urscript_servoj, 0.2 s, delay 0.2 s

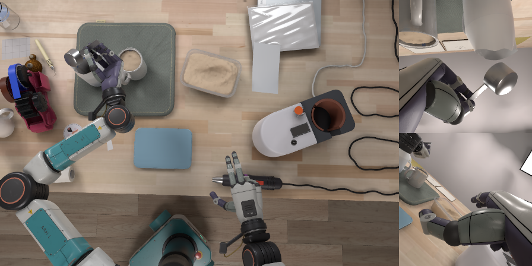R joints 141 5 -137 121 164 31 -25, 448 169 1085, 26 42 -87, 46 73 50, 85, tips 82 26 99, 24 124 108, 4 129 114, -8 29 64, -16 31 56. L joints -43 78 41 108 -7 -74 -56, 401 719 1126, 7 88 46, -63 -32 71, 0, tips 15 -41 121, 21 -53 121, 3 -51 123, -12 -49 119, -28 -50 106. Torso joints 396. Camera 407 261 1957, 7 8 -99, 73 -69 0
servoj([2.4529, 0.0911, -2.3865, 2.1117, 2.8622, 0.5339, -0.4354]) # right
rq_move(21) # right
set_thumb([0.082, 0.026, 0.099]) # right
set_index([0.024, 0.124, 0.108]) # right
set_middle([0.004, 0.129, 0.114]) # right
set_ring([-0.008, 0.029, 0.064]) # right
set_little([-0.016, 0.031, 0.056]) # right
servoj([-0.7448, 1.3553, 0.7193, 1.8921, -0.1289, -1.2912, -0.9746]) # left
rq_move(255) # left
set_thumb([0.015, -0.041, 0.121]) # left
set_index([0.021, -0.053, 0.121]) # left
set_middle([0.003, -0.051, 0.123]) # left
set_ring([-0.012, -0.049, 0.119]) # left
set_little([-0.028, -0.050, 0.106]) # left
set_torso([0.396])

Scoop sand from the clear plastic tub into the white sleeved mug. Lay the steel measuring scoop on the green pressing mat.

set_thumb([0.082, 0.027, 0.100]) # right
set_ring([-0.009, 0.029, 0.064]) # right
set_little([-0.015, 0.031, 0.056]) # right
servoj([-0.7067, 1.3842, 0.7483, 1.9148, -0.0077, -1.3142, -1.0162]) # left
set_thumb([0.017, -0.071, 0.104]) # left
set_index([0.020, -0.038, 0.115]) # left
set_middle([0.004, -0.043, 0.119]) # left
set_ring([-0.012, -0.045, 0.117]) # left
